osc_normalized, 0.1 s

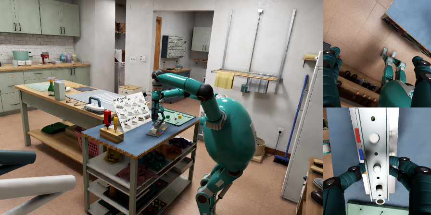R 553 -38 913, -1 1 -100, 100 1 -1, 36, tips 0 -27 145, 12 26 146, -12 27 146. L 398 425 1156, 0 0 -100, 35 -94 1, 126, tips 0 75 145, 12 -74 147, -12 -74 147. Base. Camera -93 1633 1597, 33 -90 -29, -93 -37 7

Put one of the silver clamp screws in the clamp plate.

[0.000, 0.000, -0.015, 0.000, 0.000, 0.000, 0.66, 0.000, 0.000, 0.000, 0.000, 0.000, 0.000, 0.000, 0.000, 0.000, 0.000, 0.000, 0.000, 0.000, 0.000, 0.000, -1.00, 0.000, 0.000, 0.000, 0.000, 0.000, 0.000, 0.000, 0.000, 0.000, 0.000, 0.000, 0.000]
